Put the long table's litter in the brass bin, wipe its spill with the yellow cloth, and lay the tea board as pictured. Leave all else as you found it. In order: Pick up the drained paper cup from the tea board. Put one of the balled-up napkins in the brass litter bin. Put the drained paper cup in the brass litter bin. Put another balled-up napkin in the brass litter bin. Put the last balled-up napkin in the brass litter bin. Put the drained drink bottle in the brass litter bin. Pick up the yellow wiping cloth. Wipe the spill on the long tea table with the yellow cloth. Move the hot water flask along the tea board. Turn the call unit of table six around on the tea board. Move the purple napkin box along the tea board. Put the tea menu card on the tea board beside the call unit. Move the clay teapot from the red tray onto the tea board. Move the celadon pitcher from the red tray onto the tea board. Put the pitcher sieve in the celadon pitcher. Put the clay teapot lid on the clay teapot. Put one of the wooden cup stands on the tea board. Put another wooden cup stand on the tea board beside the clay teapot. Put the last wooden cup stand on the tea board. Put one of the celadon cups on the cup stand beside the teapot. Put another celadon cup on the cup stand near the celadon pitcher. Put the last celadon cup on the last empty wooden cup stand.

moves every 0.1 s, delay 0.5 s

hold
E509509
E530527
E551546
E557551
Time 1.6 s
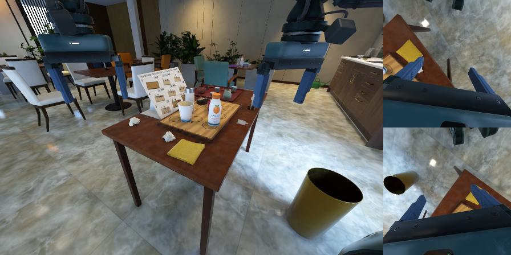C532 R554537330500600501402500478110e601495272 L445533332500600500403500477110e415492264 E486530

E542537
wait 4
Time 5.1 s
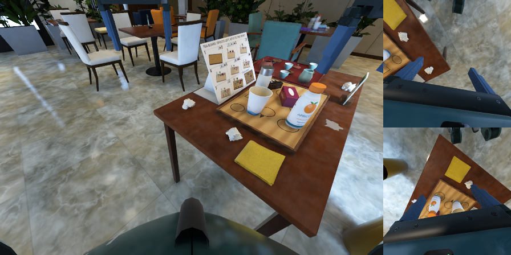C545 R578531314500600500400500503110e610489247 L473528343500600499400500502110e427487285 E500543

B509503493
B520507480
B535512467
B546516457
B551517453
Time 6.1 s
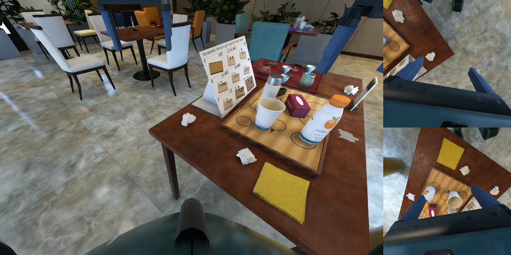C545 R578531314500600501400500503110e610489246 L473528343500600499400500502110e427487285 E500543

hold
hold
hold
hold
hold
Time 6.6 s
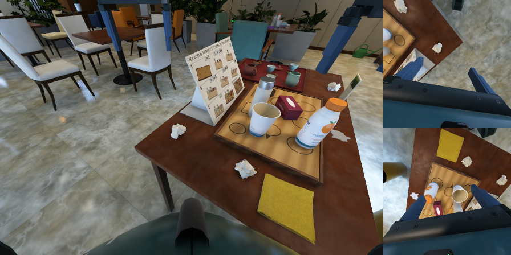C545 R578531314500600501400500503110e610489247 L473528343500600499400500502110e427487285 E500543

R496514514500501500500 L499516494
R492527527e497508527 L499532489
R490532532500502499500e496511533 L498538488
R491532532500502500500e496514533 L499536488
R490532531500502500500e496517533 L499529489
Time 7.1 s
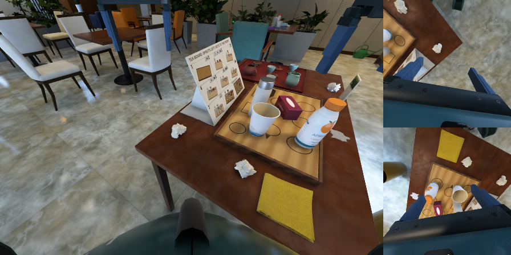C545 R578531314500600501400500503110e610489247 L473528343500600499400500502110e427487285 E500543

R491532532500502500500e495518532 L499522493
R491532532501502500500e493518531 L499514495
R490531532501502500500e491519530 L500509497
R490532531 L500505498
R491531529500502501500
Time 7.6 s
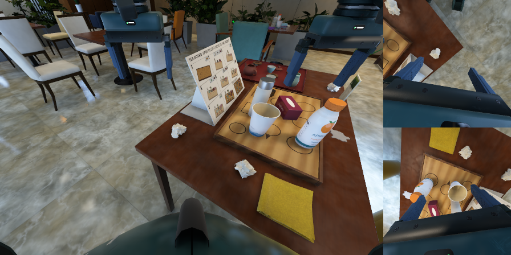C545 R574548330500600500400500506110e608495263 L472546336500600500400500502110e419489284 E500543

R493526521
R496520512 L500500500
R499514505
R500509502
R500505501
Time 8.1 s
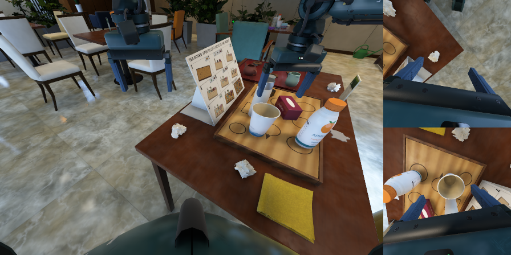C545 R569565347500600499401500510110e602504280 L472550335500600500400500502110e417490284 E500543

hold
hold
hold
hold
R501508496500501499500
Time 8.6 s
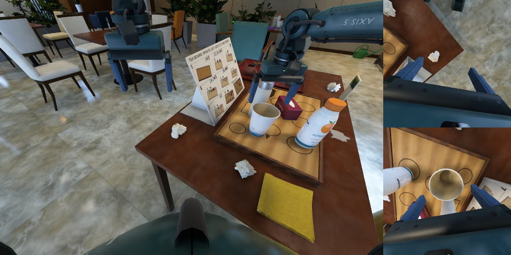C545 R568573351500600500401500510110e600507283 L472550335500600499400500502110e417490284 E500543

R501517493
R501521495 L500500500501500501500
R500521498
R500517499 L500500500500500500500
R500512500
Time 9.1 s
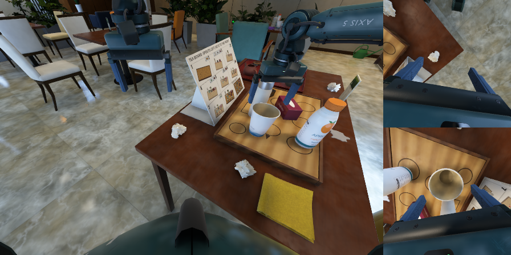C545 R568574350500600500401500511110e600507283 L472550335500600499400500502110e417490284 E500543

R500508500
R500505500
hold
hold
R500500500501500500466
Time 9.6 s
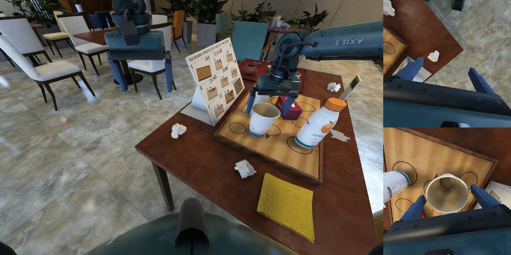C545 R568584349500600500401500511110e602510284 L472550335500600500400500502110e417489284 E500543

hold
hold
hold
hold
hold
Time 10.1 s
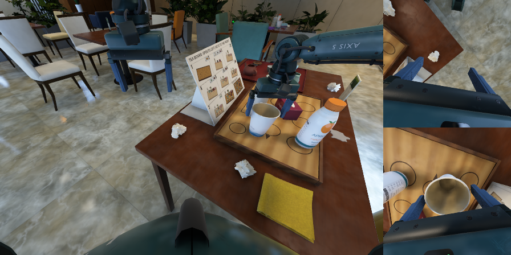C545 R568585349501600500401501511104e602511284 L472550335500600500400500502110e417489284 E500543

hold
hold
hold
hold
R500493500 L508518509500498500500
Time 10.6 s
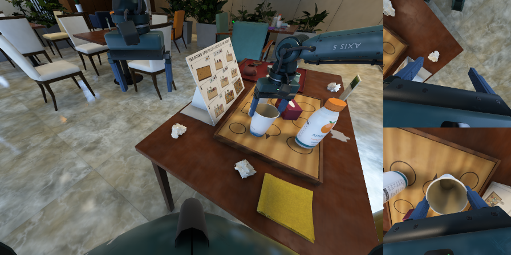C545 R568585349501600501401500511079e602510284 L472550335500600500400500502110e417489284 E500543

R500486500 L515536519500496500500
R500485501 L518544523500495501500e517523527
R500489500 L519543523501495500500
R499492500 L519543523501495500500
R500495500 L518542522501495500500
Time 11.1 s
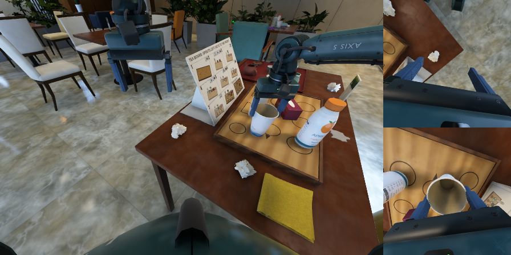C545 R569584348501600501401500511077e602510284 L473553336500600500400500501110e419491286 E500543

L518542522501495499500
R500499500 L517540521501495499500
L512533515501496500500e514527515
L506523508
L502515504500499500500
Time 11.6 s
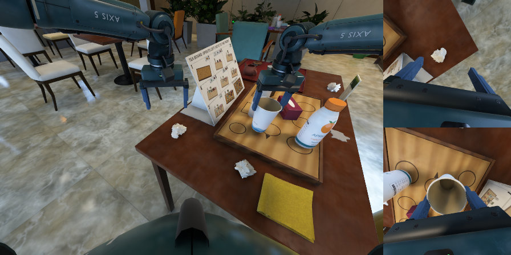C545 R568578349501600501401500511077e601508282 L483577348499600500400499491110e430504299 E500543

L501509502500499500500
L500505501
L500502500
hold
hold
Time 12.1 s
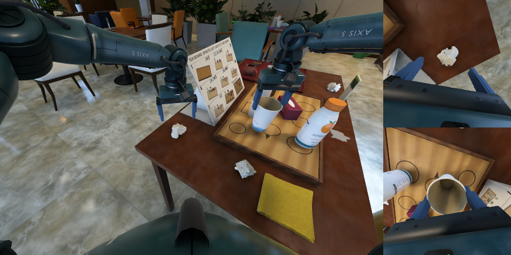C545 R568578349501600501401500511077e601508283 L489593355499600500401499485110e437516306 E500543

L499513499500500499500
L499525498
L499531499
L499528500
L500521500e498516504
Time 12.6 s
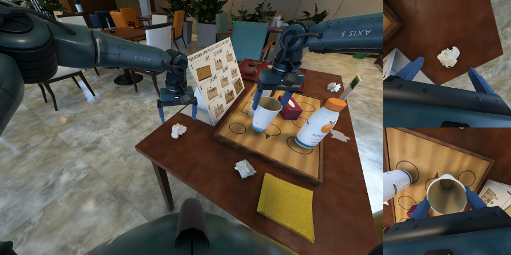C545 R568578349501600501401500511077e601508282 L489594355499600500401499485110e437516306 E500543

L500514500e496514503
L500508500e498507501
L500504500
hold
hold
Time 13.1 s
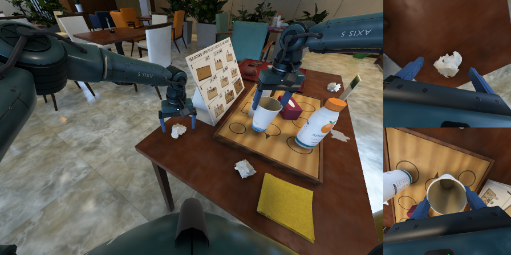C545 R568578349501600501401500511077e601508282 L488608355500600500401500485110e437524308 E500543

L500500500500500499460
L500500500500500499460
L500500500500500500460
L500500500500500500460
L500500500500500500460
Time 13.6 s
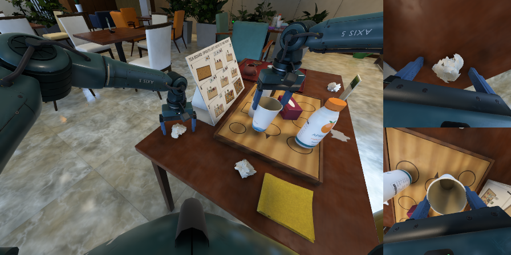C545 R568578349501600501401500511077e601508282 L488610355500600500401500485110e436526309 E500543

L500500500500500500460
L500500500500500500460
L500500500500500500462
hold
hold
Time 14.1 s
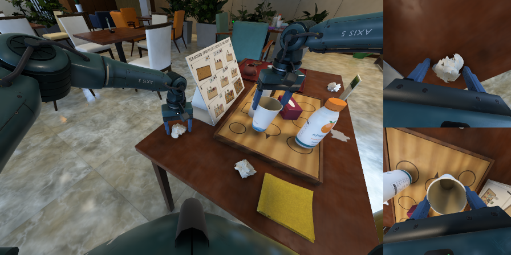C545 R568578349501600501401500511077e601508282 L488610355501600500401501485070e436526309 E500543

hold
hold
hold
L500500500500500500494
hold
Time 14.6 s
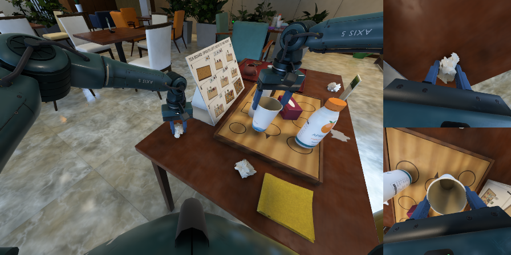C545 R568578349501600501401500511077e601508282 L488610355501600500401501485028e436526309 E500543

hold
hold
hold
hold
hold
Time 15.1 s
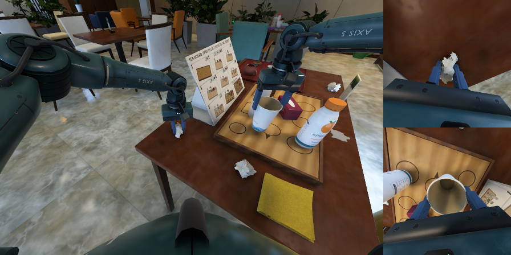C545 R568578349501600501401500511077e601508282 L488610355501600500401501485026e436526309 E500543

hold
hold
hold
hold
hold
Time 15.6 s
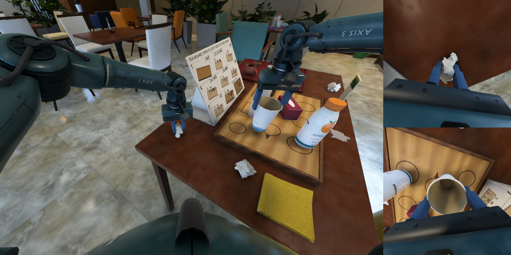C545 R568578349501600501401500511077e601508282 L488610355501600500401501485026e436526309 E500543

hold
hold
hold
hold
hold
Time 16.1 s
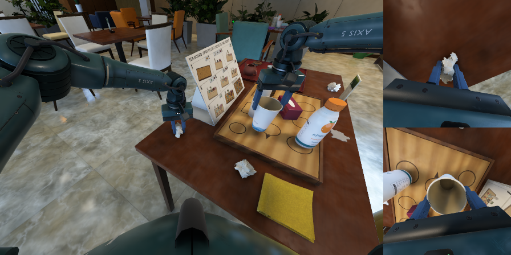C545 R568578349501600501401500511077e601508282 L488610355501600500401501485026e436526309 E500543

hold
hold
hold
hold
hold
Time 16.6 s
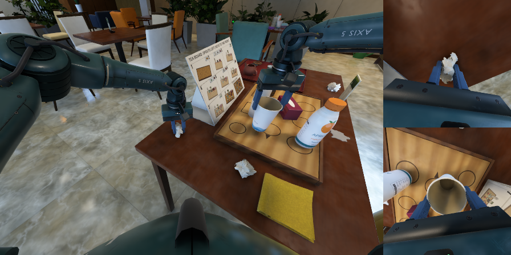C545 R568578349501600501401500511077e601508282 L488610355501600500401501485026e436526309 E500543

hold
hold
hold
hold
hold
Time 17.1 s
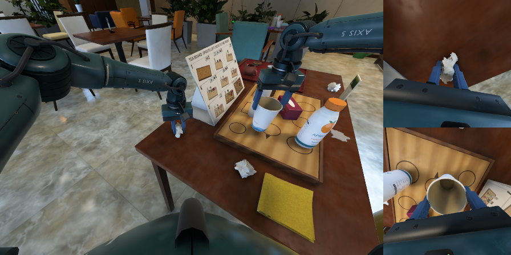C545 R568578349501600501401500511077e601508282 L488610355501600500401501485026e436526309 E500543

hold
hold
hold
hold
hold
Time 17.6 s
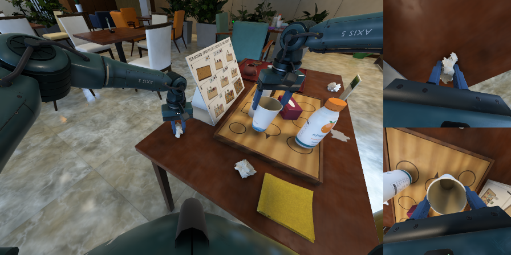C545 R568578349501600501401500511077e601508282 L488610355501600500401501485026e436526309 E500543

hold
hold
hold
hold
hold
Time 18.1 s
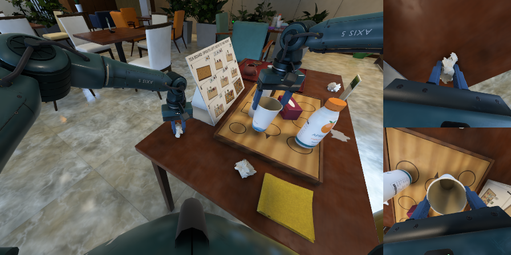C545 R568578349501600501401500511077e601508282 L488610355501600500401501485026e436526309 E500543

hold
hold
hold
hold
hold
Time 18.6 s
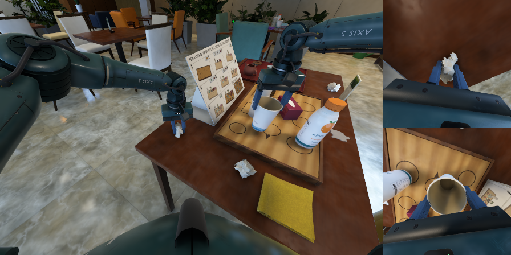C545 R568578349501600501401500511077e601508282 L488610355501600500401501485026e436526309 E500543

hold
hold
hold
hold
hold
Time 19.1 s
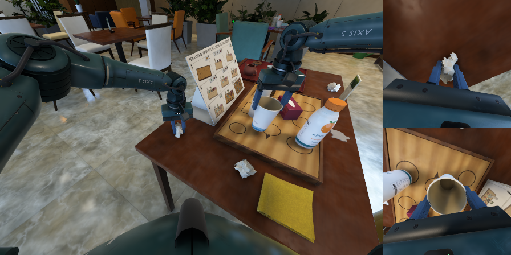C545 R568578349501600501401500511077e601508282 L488610355501600500401501485026e436526309 E500543

hold
hold
hold
hold
hold
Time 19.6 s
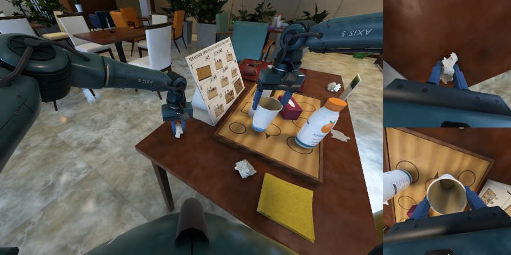C545 R568578349501600501401500511077e601508282 L488610355501600500401501485026e436526309 E500543

hold
R496498480 L495486490500500501500
R493496459499500501500e521494477 L488473478
R492494450e524495473 L481476465
R492495452500500500500e520495473 L476489457499500500500
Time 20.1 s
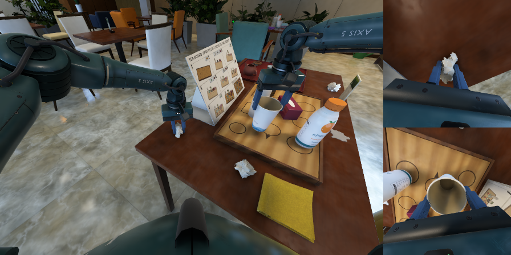C545 R568578349501600501401500511077e601508282 L488610355501600500401501485026e436526309 E500543

R492496452e517496474 L473496453
R492495451e516497475 L473496452e461491482
R492495451499500500500e515498476 L474495452e461495481
R492496453e513500478 L474495452e463495478
R494496463 L474495452e462502477
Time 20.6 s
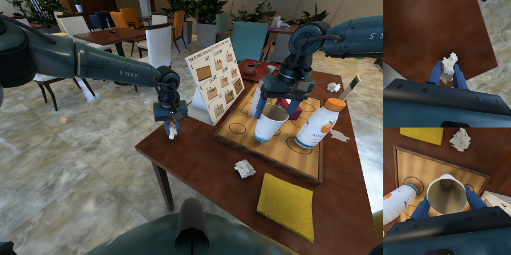C545 R564576330500600500401499511077e610505271 L481602341500600501401500485026e424515303 E500543

R496497475 L475496455e463505476
R497499485 L480497466e474502480
R499500490 L487498477
R500499495 L492499486
R500500498 L495500491e492506496
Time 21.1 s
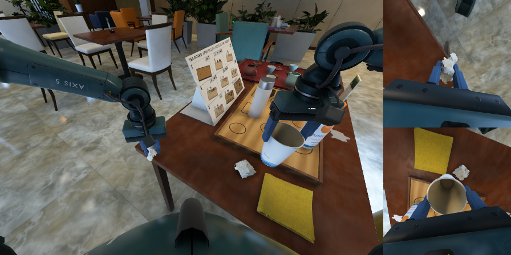C545 R559574305499600500401499511077e617505259 L466599315500600501401500485026e402512292 E500543

R500500499 L497500495e493509498
Le496508500
hold
L500500500
hold
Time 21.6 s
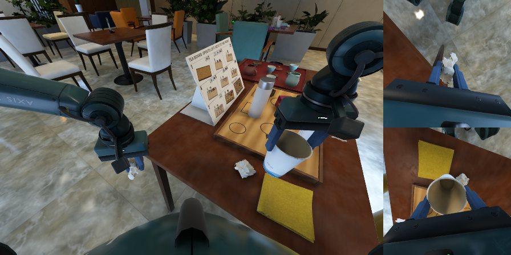C545 R558573300499600500401499511077e618505257 L459598303500600500401500485026e392513285 E500543

hold
hold
hold
hold
B496498498
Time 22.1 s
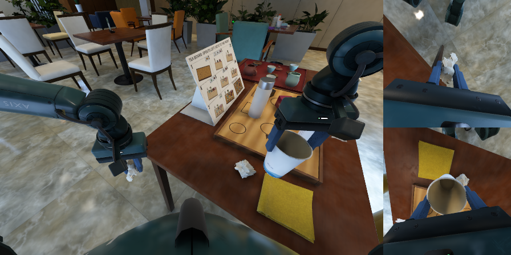C545 R558573300499600500401499511077e619505256 L458598303500600500401500485026e391515285 E500543

B488494491
B477489481
B466485471
B457481464
B450478459
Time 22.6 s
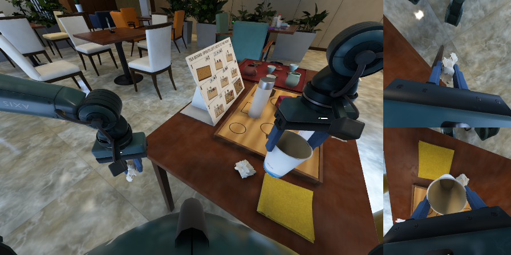C545 R559573300499600500401499511077e619505256 L458598302500600500401500485026e391515285 E500543

B445476455
B442475452
B442474451
B445475453
B449478457
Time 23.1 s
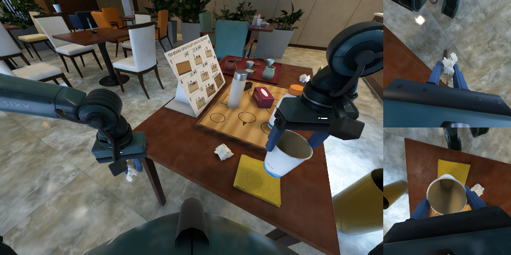C545 R558573300499600500401499511077e619505256 L458598303500600500401500485026e391515285 E500543

B456481464
B465485471
B475489479
R499500501 B487494488
B496496493
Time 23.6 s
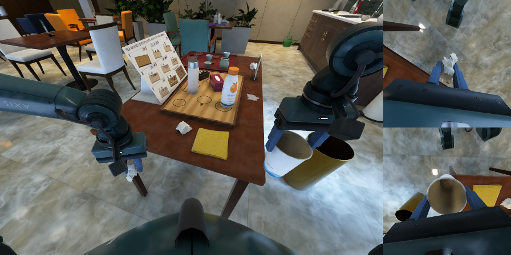C545 R558573300499600500401499511077e618505257 L458598303500600500401500485026e391515285 E500543

B500494487
B500487473
B499480458
B498474445
B497469436
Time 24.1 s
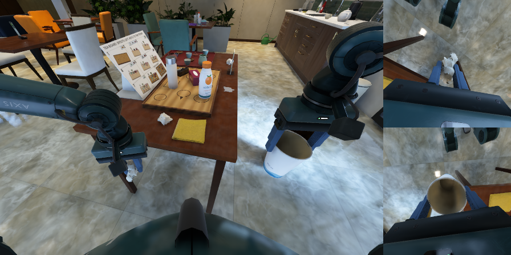C545 R558573300499600500401499511077e619505257 L458598303500600500401500485026e391515285 E500543

B496467433
B496467431
B497469434
B498473440
B498477450
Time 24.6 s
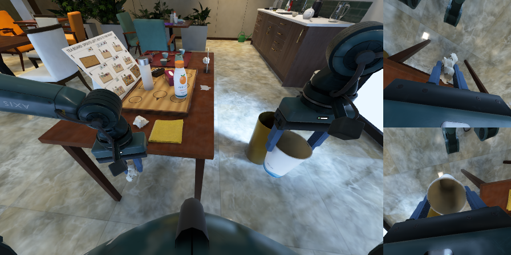C545 R558573300499600500401499511077e619505256 L458598303500600500401500485026e391515285 E500543

B499483463
B499489478
B501496492
B505498500
B512495501
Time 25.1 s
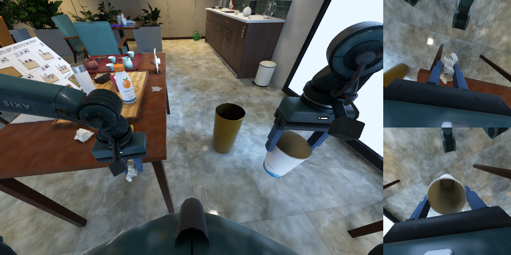C545 R558573300499600500401499511077e618505256 L458598303500600500401500485026e391515285 E500543

B520489500
B527485500
B534482501
B540479501
B545475501
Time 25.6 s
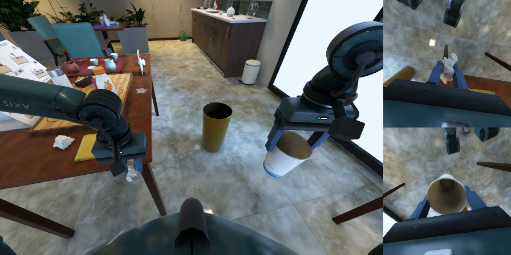C545 R558573300499600500401499511077e619505257 L459598303500600500401500485026e391515285 E500543

B550473501
B554471501
B558469501
B560468501
B561467501
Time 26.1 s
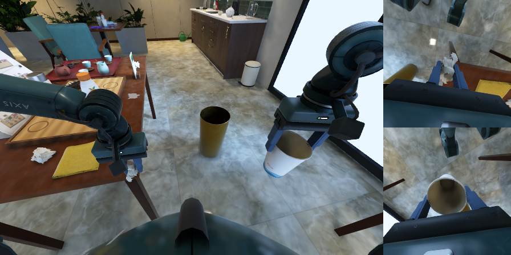C545 R558573300499600500401499511077e619505257 L458598303500600500401500485026e391515285 E500543

B562467501
B561467501
B560468501
B557469501
B554471501
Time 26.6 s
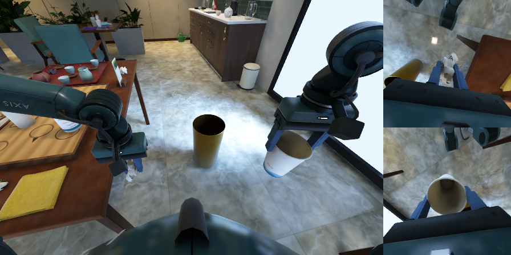C545 R558573300499600500401499511077e619505257 L458598303500600500401500485026e391515285 E500543

B550473501
B546476500
B540479500
B533482501
L499499499500500500500 B527485501
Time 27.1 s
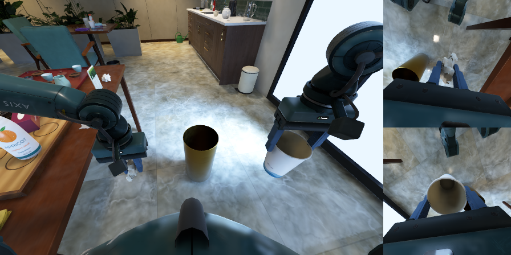C545 R558573300499600500401499511077e618505256 L458598303500600500401500485026e391515285 E500543

B521489500
L500500500 B513494500
B505497500
hold
hold
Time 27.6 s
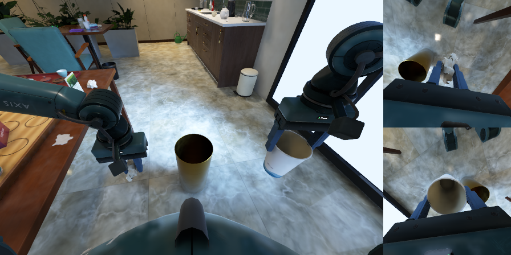C545 R558573300499600500401499511077e618505256 L458598302500600500401500485026e391515285 E500543

hold
hold
hold
B501501497
B506505489
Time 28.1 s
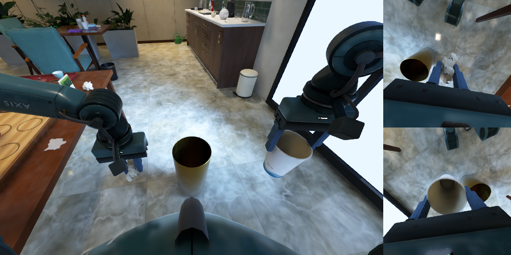C545 R558573300499600500401499511077e618505257 L458598303500600500401500485026e391515285 E500543

B513511476
B520517463
B526522451
B532527441
B536530434
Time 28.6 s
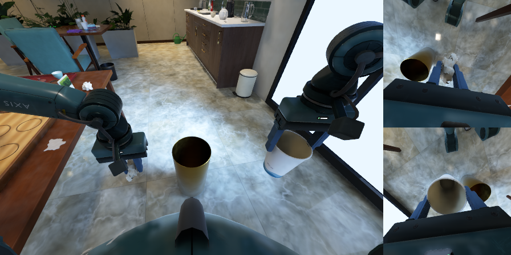C545 R558573300499600500401499511077e618505257 L458598303500600500401500485026e391515285 E500543

B539531429
B541531426
B540532426
B538531430
B535528437
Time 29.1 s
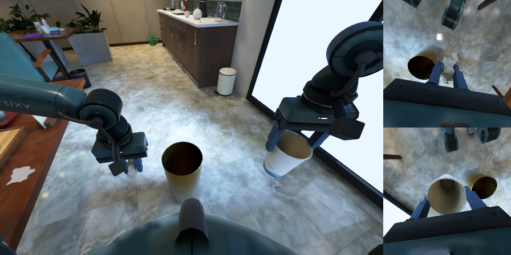C545 R558573300499600500401499511077e619505257 L458598303500600500401500485026e391515285 E500543

B531524444
B525520453
B518516464
B511510478
B504504491
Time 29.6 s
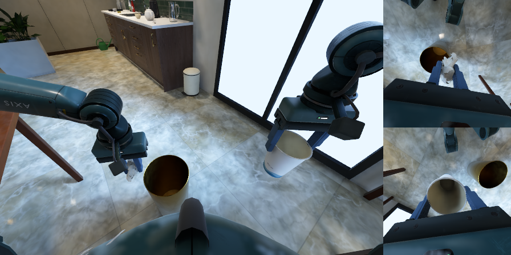C545 R558573300499600500401499511077e619505257 L458598303500600500401500485026e391515285 E500543

hold
hold
hold
hold
L506519507494501498500
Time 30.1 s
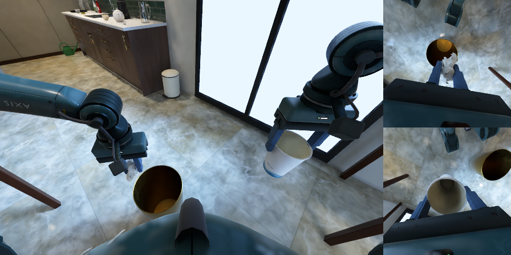C545 R558573300499600500401499511077e619505256 L458598303500600500401500485026e391515285 E500543

L512538514488502495500
L512547517487504494500
L509547517490507494500
L506547517493509495500e515532519
L504547517495511495500e515531516
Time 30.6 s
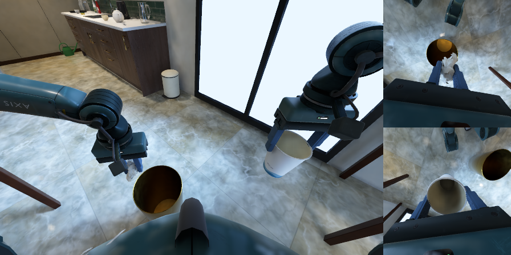C545 R558573300499600500401499511077e618505257 L459601304501600497401500485026e392517287 E500543

L501548517497512496500e516531514
L498548517499513498500e516530512
L496548517501514499500e519531511
L495548516502514500500
L494548516504514501500e517535505
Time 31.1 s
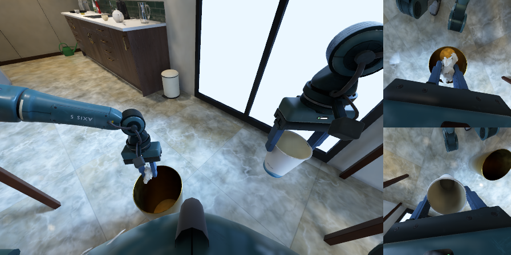C545 R558573300499600500401499511077e618505257 L464627313508597477400508499026e401536299 E500543

L494549516505513502500e516538501
L494550516506512502500
L495550516507510502500
L498548516508506502500
L500547515508503502500
